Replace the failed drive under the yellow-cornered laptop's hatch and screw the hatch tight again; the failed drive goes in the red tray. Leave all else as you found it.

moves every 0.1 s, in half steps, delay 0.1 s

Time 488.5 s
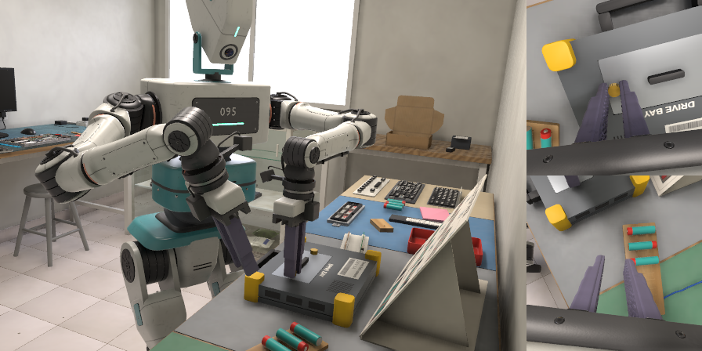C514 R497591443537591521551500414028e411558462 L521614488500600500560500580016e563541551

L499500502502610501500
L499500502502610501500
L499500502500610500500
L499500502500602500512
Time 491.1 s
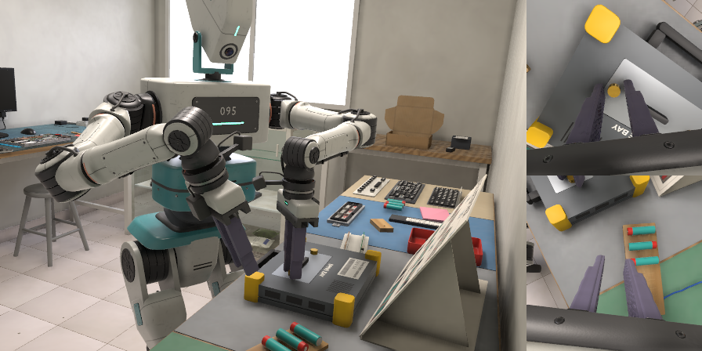C514 R497591443537591521551500414028e411558462 L521615488500600500461500592028e563541550

L500500500500390500500
L500500500500390500500
L500500500500392500500
L500500500500392500500
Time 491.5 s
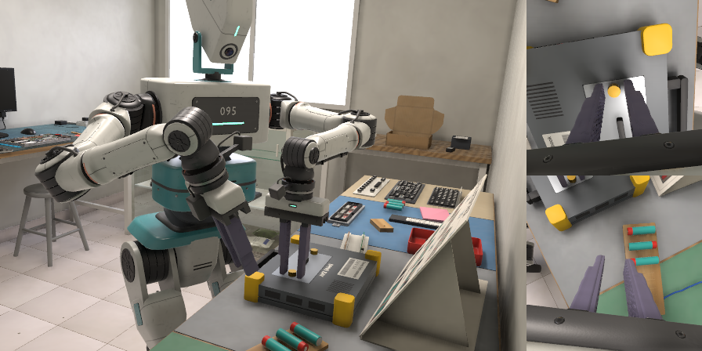C514 R497591443537591521551500414028e411558462 L521615488500600500406500534028e562542550

L500500500500390500500
L500500500500390500500
L500500500500390500500
L500500500500390500500
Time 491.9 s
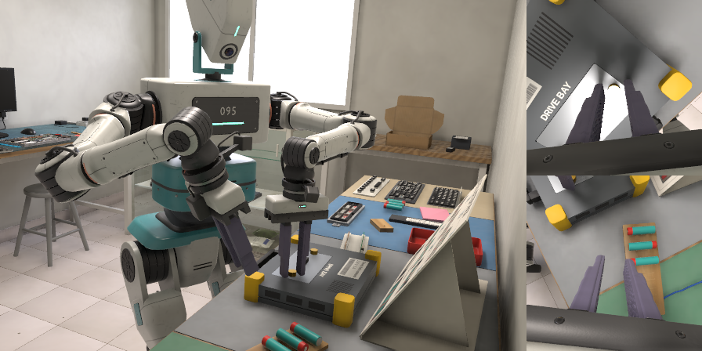C514 R497591443537591521551500414028e411558462 L521615488500600500412500453028e563543551

L500500500501392498500e500492500
L500500500501392498500
L500498500500390500500
L500498500500390500500
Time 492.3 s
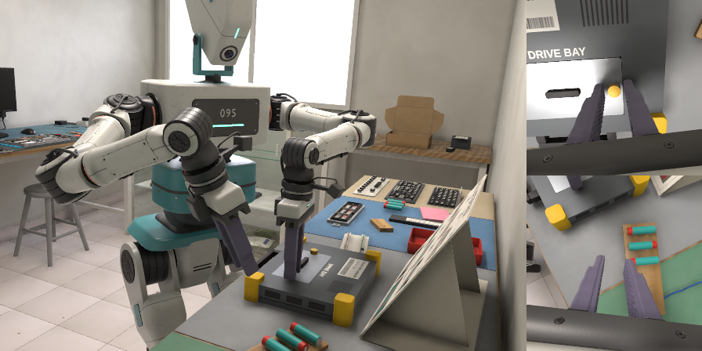C514 R497591443537591521551500414028e411559462 L521615488500600500475500403028e562542550

L500502500500392500500
L500502500500398500484
L500500500500430500500
L500500500500466500500
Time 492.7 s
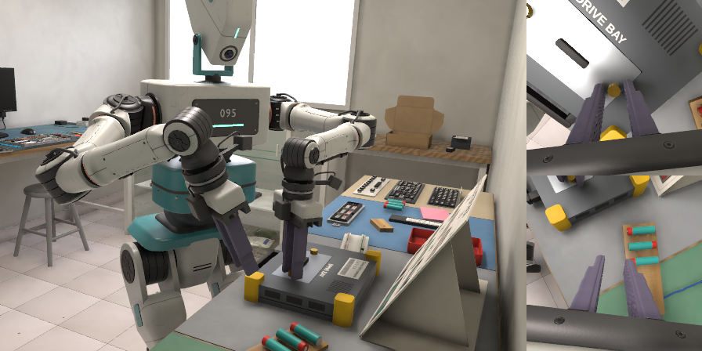C514 R497591443537591521551500414028e411559462 L521615488500600500553500415028e563542550

L500500500500488500500
hold
hold
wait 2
L500500500500546500500
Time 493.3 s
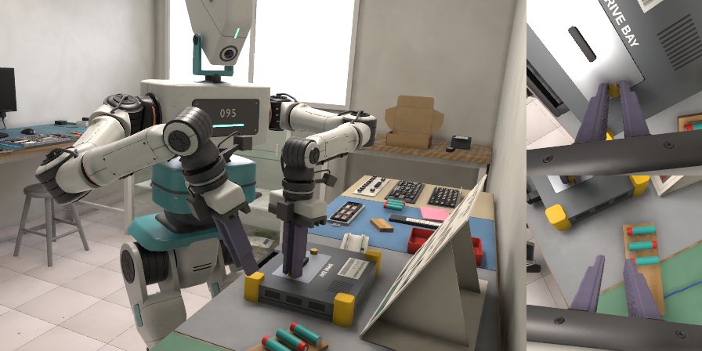C514 R497591443537591521551500414028e411559462 L521615488500600500566500424017e563542550

L500500500500592500500
L500500500500608500500
L500500500500610500500
L500500500500610500500
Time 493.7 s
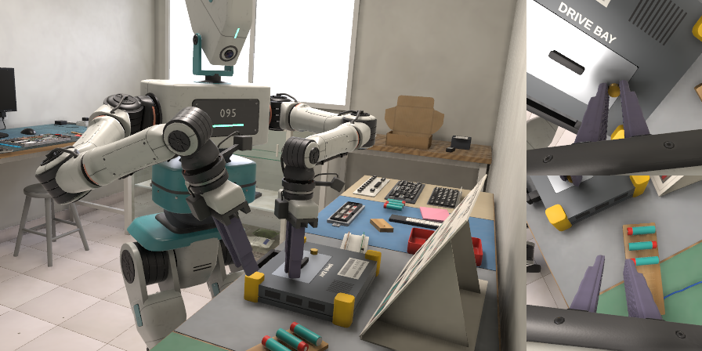C514 R497591443537591521551500414028e411559462 L521615488500600500517500401017e563542550

L500500500500610500500
L500500500500608500500
L500500500500608500500
L500500500500610500500
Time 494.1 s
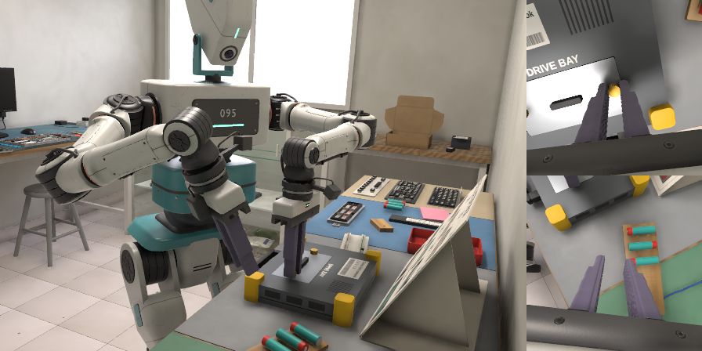C514 R497591443537591521551500414028e411559462 L521615488500600500438500421017e563542550

L500500500500610500500
L500500500500610500500
L500500500500610500500
L500500500500608500500
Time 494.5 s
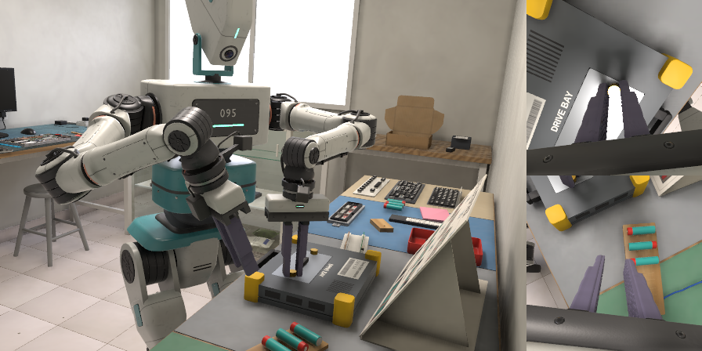C514 R497591443537591521551500414028e411559462 L521615488500600500400500493017e563542550

L500500500500608500500
L500500500500610500500
L500500500500610500500
L500500500500610500500
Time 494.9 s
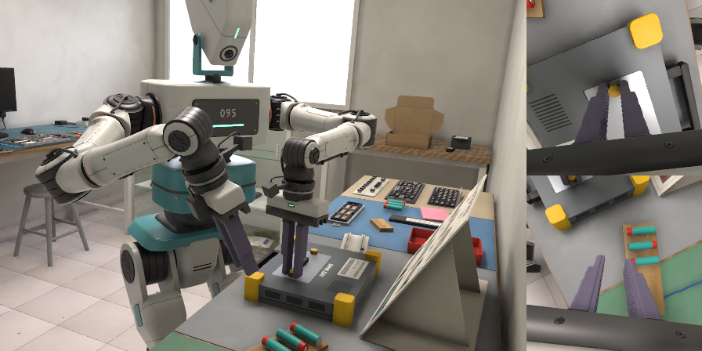C514 R497591443537591521551500414028e411559462 L521615488500600500427500569017e563542551

L500500500500610500500
L500500500500610500500
L500500500500608500500
L500500500500608500500
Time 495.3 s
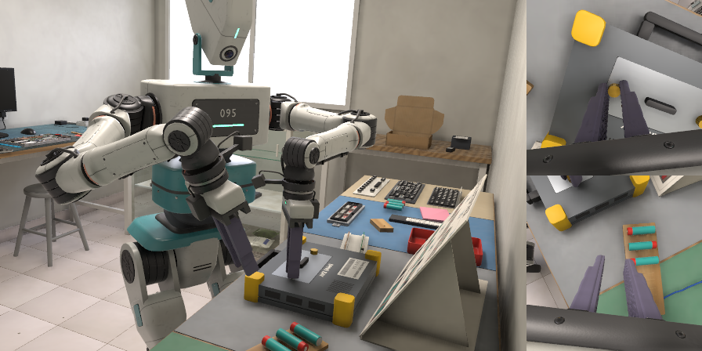C514 R497591443537591521551500414028e411559462 L521615488500600500502500600017e563542551

L500500500500610500500
L500500500500610500500
L500500500500610500500
L500500500500610500500
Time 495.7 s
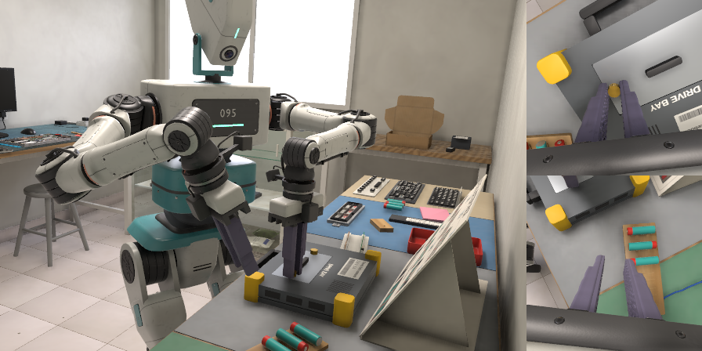C514 R497591443537591521551500414028e411559462 L521615488500600500575500566017e563542550

L500500500500608500500
L500500500500608500500
L500500500500604500511
L500500500500570500500
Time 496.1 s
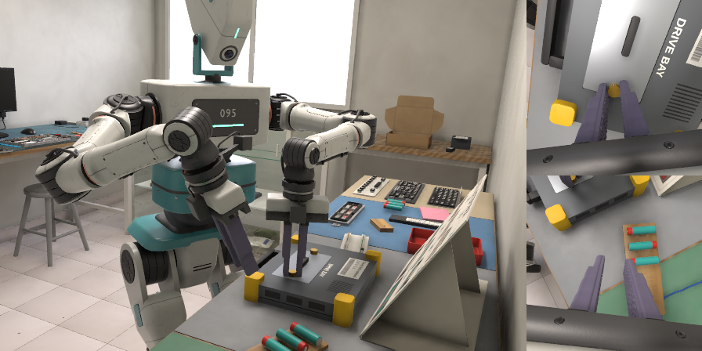C514 R497591443537591521551500414028e411559462 L521615488500600500599500489017e563542550

L500500500500534500500
L500500500500512500500
hold
hold
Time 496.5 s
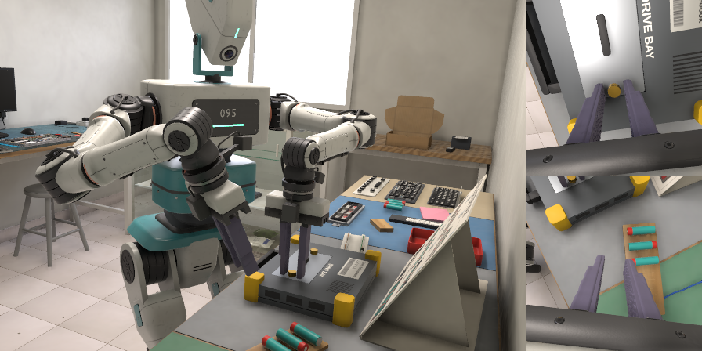C514 R497591443537591521551500414028e411559462 L521615488500600500590500456028e563542550

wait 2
L500500500500454500500
L500500500500408500500
L499500502500392500500e500496500
L499500502500390500500
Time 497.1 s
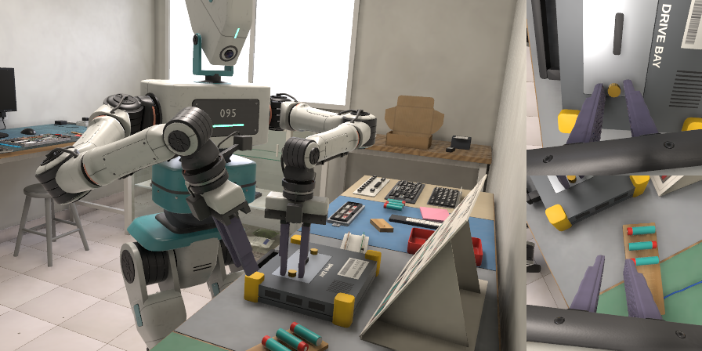C514 R497591443537591521551500414028e411559462 L521615488500600500599500489028e563542550

L500500500500390500500
L500502500500392500500
L501500498500392500500
L500498500500390500500
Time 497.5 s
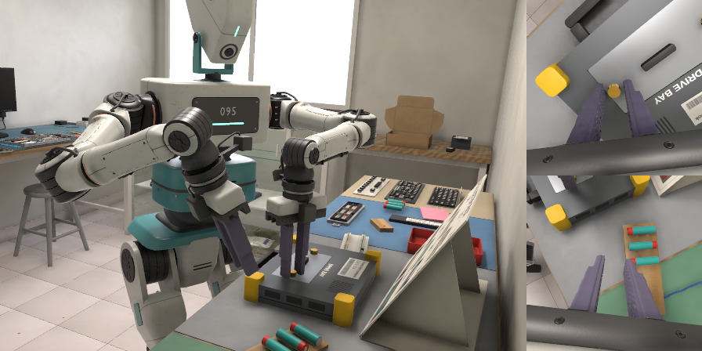C514 R497591443536591522551500414028e411558462 L521615488500600500576500566028e563541550

L500498500500390500500
L500500500500390500500
L500500500500390500500
L500500500500392500500
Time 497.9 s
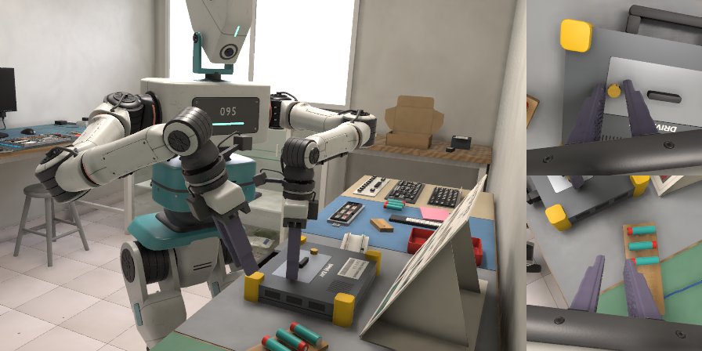C514 R497591443537591521551500414028e411558462 L521615488500600500502500600028e562542550

L500500500498392499500
L500500500498390499500e502492501
L500500500500390500500
L500500500500390500500
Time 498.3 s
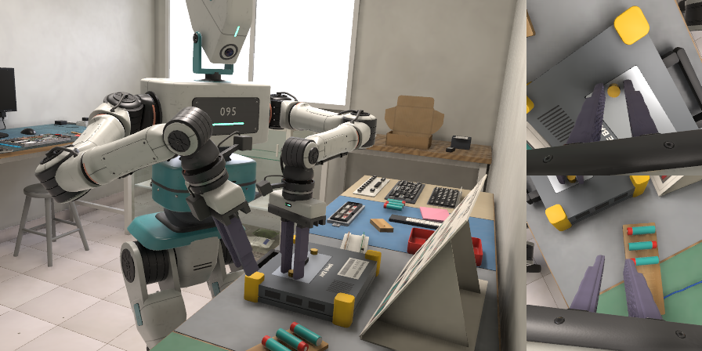C514 R497591443537591521551500414028e411558462 L521615488500600500428500569028e562541550

L498500499500392500500
L500500500500392500500
L500500500500390500500
L500500500498390499500
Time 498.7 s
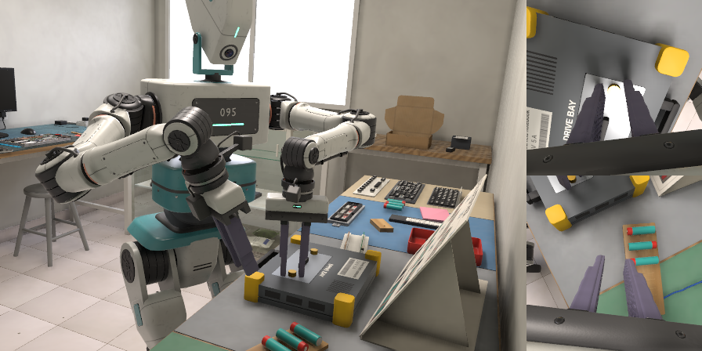C514 R497591443537591521551500414028e411558462 L521615488500600500400500493028e562541550

L500500500498390499500
L500500500500390500500
L500500500500392500500
L500500500500392500500
